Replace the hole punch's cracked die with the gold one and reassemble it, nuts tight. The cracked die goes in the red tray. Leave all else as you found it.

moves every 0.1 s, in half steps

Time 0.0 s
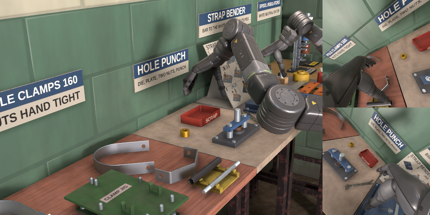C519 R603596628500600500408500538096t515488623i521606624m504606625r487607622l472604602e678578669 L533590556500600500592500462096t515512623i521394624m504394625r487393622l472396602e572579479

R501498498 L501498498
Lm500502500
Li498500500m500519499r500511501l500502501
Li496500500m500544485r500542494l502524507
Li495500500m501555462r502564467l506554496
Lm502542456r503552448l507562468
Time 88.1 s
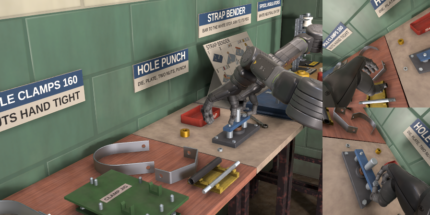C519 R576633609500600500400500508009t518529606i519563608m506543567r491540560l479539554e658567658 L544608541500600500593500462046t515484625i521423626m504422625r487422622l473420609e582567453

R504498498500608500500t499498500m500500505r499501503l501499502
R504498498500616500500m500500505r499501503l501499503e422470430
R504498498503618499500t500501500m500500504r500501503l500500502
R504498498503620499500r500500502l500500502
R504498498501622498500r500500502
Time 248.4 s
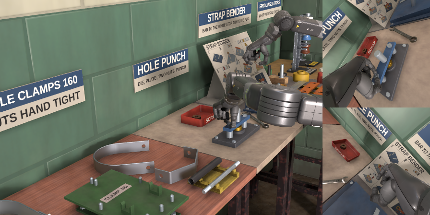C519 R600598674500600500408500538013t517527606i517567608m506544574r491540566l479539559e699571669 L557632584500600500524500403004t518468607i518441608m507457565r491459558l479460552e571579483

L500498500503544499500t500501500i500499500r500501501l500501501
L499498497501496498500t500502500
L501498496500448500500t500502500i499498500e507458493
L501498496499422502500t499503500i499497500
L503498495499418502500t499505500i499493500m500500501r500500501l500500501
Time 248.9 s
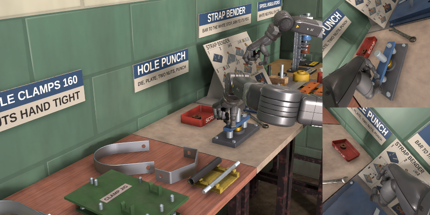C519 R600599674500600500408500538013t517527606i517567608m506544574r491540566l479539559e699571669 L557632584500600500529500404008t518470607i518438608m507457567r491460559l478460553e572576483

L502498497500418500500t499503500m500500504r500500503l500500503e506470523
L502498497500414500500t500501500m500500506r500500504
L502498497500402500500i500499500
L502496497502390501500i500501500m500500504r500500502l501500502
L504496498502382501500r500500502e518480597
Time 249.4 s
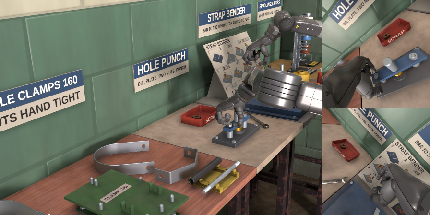C519 R600599674500600500408500538013t517527606i517567608m506544574r491540566l479539559e699571669 L557632583500600500589500455013t518473607i517433608m507457573r491460563l478461556e574569494

L504498498500380500500l500500502
L504498498498378499500r500500502l500500502e530494615
L505500496498388499500t500497500i501504500r499500502l500500502
L505498496498412499500t500495500i501505500
L505498496498444499500i501505500
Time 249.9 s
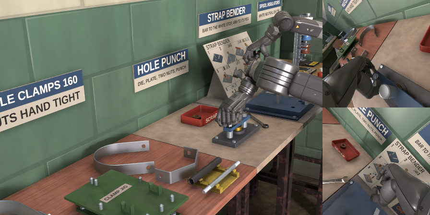C519 R600599674500600500408500538013t517527606i517567608m506544574r491540566l479539559e699571669 L558632584500600500588500547009t518471607i518437608m507457574r490460566l479461559e580569517

L505500496500474500500i500505500
L502498497500502500500t500502499i500501499
L499498497500550500500t500499498i500503498m500500499r500499499l500500499
L497498498500594500500t500495497i501506496m500500497r500500497l500500497e479480426
L499498497500616500500t501491496i502509495l501500497
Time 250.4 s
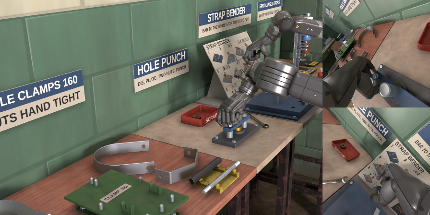C519 R600599674500600500408500538013t517527606i517567608m506544574r491540566l479539559e699571669 L558633583500600500596500528006t518469606i518440607m507457573r490460565l478461558e578568512

L499496497500620500500m500500497r500500497
L498498499501622498500t501490495i502510495m500500497r500500497l501499498e476512394
L500498500501620498500m500500497l501499498
L500498500502610501500t501490495m500500497r500500497l500500498e489518421
L500498500502600501500i502511495m500500497r500499497l500500498
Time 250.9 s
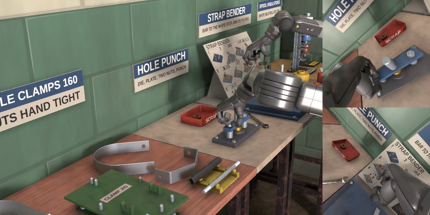C519 R600599674500600500408500538013t517527606i517567608m506544574r491540566l479539559e699571669 L557633584500600499575499434004t518468606i519440607m507457568r490460561l479460555e573570489

L500498500503592499500
L500498500501588498500m500500497r500499498l500499498e490542475
L500498500501584498500t501491496
L500498500502572501500t501496498i500505498m500500499
L501498498502556501500t500500499i499500500m500500502r500500501l500501501
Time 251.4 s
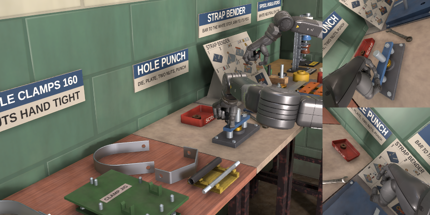C519 R600599674500600500408500538013t517527606i517567608m506544574r491540566l479539559e699571669 L557632584501600500516499401004t517468607i519441608m507457565r490459558l478459552e571580483

L501498498502536501500t500501500i500499500m500500502
Lt499502500i500498500
Lt499503500i500498499
Lt499504500i500496499
Lt500504500
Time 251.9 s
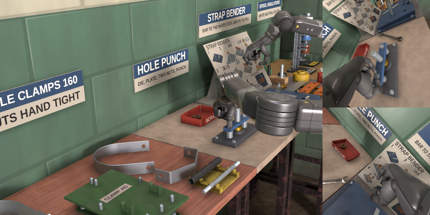C519 R600599674500600500408500538013t517527606i517567608m506544574r491540566l479539559e699571669 L557632584500600501495501400008t517470607i519438607m507457566r490459559l478460553e571584484

L501498498500498500500t500502500i499496500m500500503r500500502l501500502
L501498498500474500500m500500505r500501504l500500503e504472493
L501498496500444500500t500499500m500500506l500500503
L502496494499424502500r500500504l500500503
L502496494500418500500m500500503
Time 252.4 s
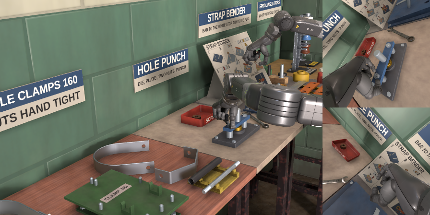C519 R600599674500600500408500538013t517527606i517567608m506544574r491540566l479539559e699571669 L557633584500600500526500404013t517473607i518434607m507457572r490460563l478460557e572576483

L502496497500416500500r500500502e507468522
L502498497500414500500r500500502l501500501
L502498497500404500500
L502498497500392500500l500500501
L504498498500384500500l500501501e517476595
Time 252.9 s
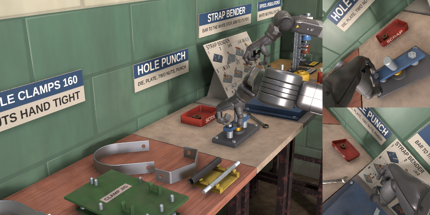C519 R600599674500600500408500538013t517527606i517567608m506544574r491540566l479539559e699571669 L557632583500600500587500452012t517472607i518433607m507457574r490460566l479460559e574569493

L504498498500380500500
L504496498499378502500
L504498498500382500500t501498500i500502501e530508608
L507500497500406500500t500495500i500504501
L505498496498436499500i500505501
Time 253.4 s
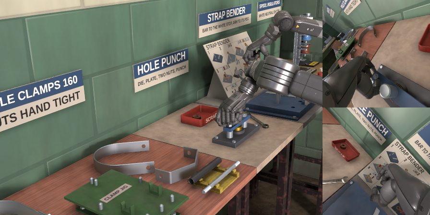C519 R600599674500600500408500538013t517527606i517567608m506544574r491540566l479539559e699571669 L558632584499600501589500545010t518471607i518435608m507457574r490460566l479461559e580568517

L505500496498468499500i500505500
L501498498500494500500t500501500
L499498497500542500500t500500498i500502498r500500499
L498498496500588500500t501496497i501505496m500500497r500500497l501499498e478482431
L498498496501614498500t501492496i502509495
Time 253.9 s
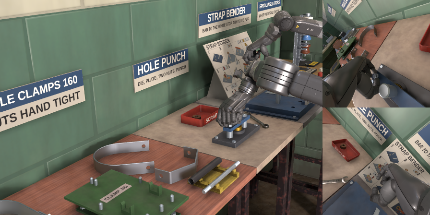C519 R600599674500600500408500538013t517527606i517567608m506544574r491540566l479539559e699571669 L558633584500600500595500532006t518469606i518440607m507457573r490460565l479461559e579568514

L499498497501620498500t501491496m500500497r500500497l501500497e474494397
L498498499500622500500t501490496i502510496m500500497r500500497l500500498
L498498499502622501500m500500497r500500497l500500498
L500498500502610501500t501489495i501510495m500500497r500500497l500500498e486524419
L500498500503600499500m500500497r500500497l501499498e493518438
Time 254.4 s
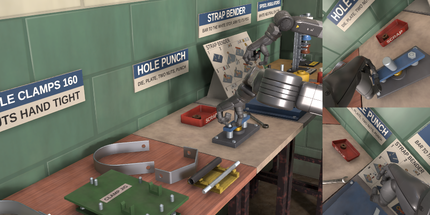C519 R600599674500600500408500538013t517527606i517567608m506544574r491540566l479539559e699571669 L557632584500600500577500437004t517468606i518440607m507457568r490460561l479460555e573570489

L500498500501594498500m500500497l501499498
L500500500501590498500m500500497r500499497l500499498
L500500500502586501500
L500500500502568501500i502511494m500499498l500499498
L500500500503540499500
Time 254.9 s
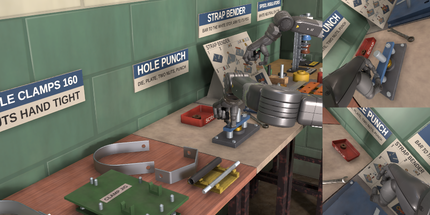C519 R600599674500600500408500538013t517527606i517567608m506544574r491540566l479539559e699571669 L557632584500600500515500401005t520468607i518440608m507456564r490459557l479459552e571579483

Lr499499499l500499499
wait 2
L501498498t499494497i501506497
Lt500499500i500501500
L501494498t500501500i500499500r501500500
L501492498t500502500i500498500
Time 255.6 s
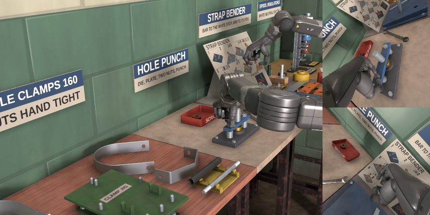C519 R600599674500600500408500538013t517527606i517567608m506544574r491540566l479539559e699571669 L557632584500600501508501400006t520469607i518439608m507456563r490458556l478458551e571581483

L499484497t500503501i500497500
L501476498t500503501i500497500
L502458497499500502500t499504500i499494500m500501504r500502502l501502502
L502444497t498503499m500500506r499501506l500501503
L499436497m500501507r499501505l500501504
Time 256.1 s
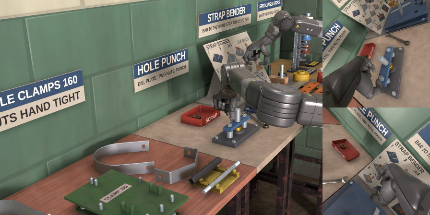C519 R600599674500600500408500538013t517527606i517567608m506544574r491540566l479539559e699571669 L557623584500600500509500400014t519474607i517432608m507456568r490460560l478460554e572578483

L501440498i500499500m499500506l500501503
L501450498t499500500m499500505r500500502l501502503
L502466497r500500502l501502503
L502480497r500500502
Lr500500502l500500502
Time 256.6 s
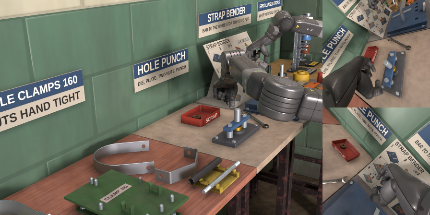C519 R600599674500600500408500538013t517527606i517567608m506544574r491540566l479539559e699571669 L557614584500600500509500400015t518474607i517432608m506456574r490460564l479462558e572574484

Lr500500502
L499500497r500500502
Ll500499501
R501496496
R500496493 L500498493 B500498500
R498496489 L498498489 B500496500
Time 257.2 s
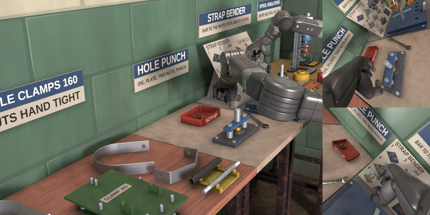C519 R600599674500600500408500538013t517527606i517567608m506544574r491540566l479539559e699571669 L557614584500600500509500400015t518474607i517432608m506456574r490460566l479461560e573574484

R495498485 L495498485 B500493500
R495500482 L495498482 B500491500
R494498477 L494498477 B500489500
R492496476 L493496474 B500488500
R491496470 L490496472e503498478 B500486500
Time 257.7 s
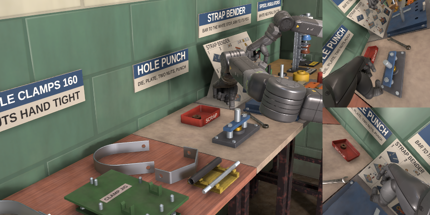C519 R600599674500600500408500538013t517527606i517567608m506544574r491540566l479539559e699570673 L557614584500600500509500400015t518474607i517432608m506456574r490460566l479461560e574575484

R489498469 L489498469 B500485500
R490496467 L489498469 B500484500
R487496468 L489498466 B500484500
R487496465 L487498465 B500483500
R487498465e485480493 L487498465 B500483500
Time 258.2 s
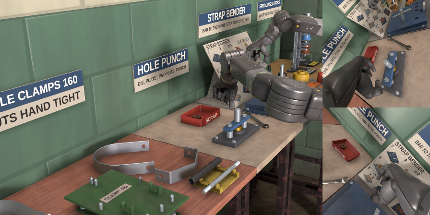C519 R600599674500600500408500538013t517527606i517567608m506544574r491540566l479539559e698568680 L557614584500600500509500400015t518474607i517432608m506456574r490460566l479461560e578575485

R489498466e485482493 L489498466 B500484500
R490496467 L490498467 B500485500
R490496467 L491498470 B500485500
R491496473 L491496473 B500486500
R494498477 L492498476 B500488500
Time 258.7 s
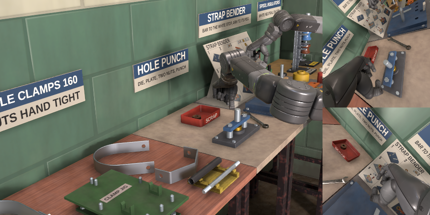C519 R600598673500600500408500538013t517527606i517567608m506544574r491540566l479539559e698564686 L557614584500600500509500400015t518474607i517432608m506456574r490460566l479461560e582577487

R494498480 L493498478 B500490500
R495498482 L495498482 B500492500
R495498485 L497498486e504496491 B500494501
R499498490 L499498490
hold
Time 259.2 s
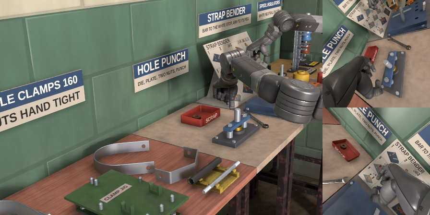C519 R600599674500600500408500538013t517527606i517567608m506544574r491540566l479539559e697563689 L557614584500600500509500400015t518474607i517432608m506456574r490460566l479461560e584577488

R501496496
hold
hold
hold
L507498504500494500500
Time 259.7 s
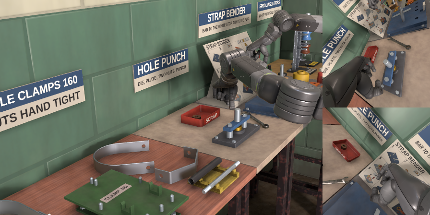C519 R600599673500600500408500538013t517527606i517567608m506544574r491540566l479539559e697563688 L557614584500600500509500400015t518474607i517432608m506456574r490460566l479461560e584577487

L510498511500488500500
L514498519500482500500
L518498524500476500500
L524496532502470501500
L528496537502464501500
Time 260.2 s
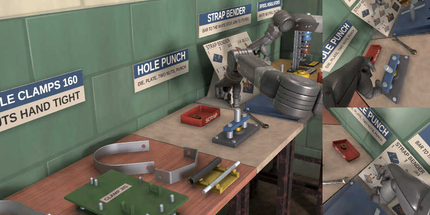C519 R600599673500600500408500538013t517527606i517567608m506544574r491540566l479539559e697563688 L560614589500600500526500403015t518474607i517432608m506456574r490460566l479461560e584573490

L529498540500462500500
L529498543500460500500e503462543
L529498543500458500500e506456549
L530498541500458500500
L530498541500460500500
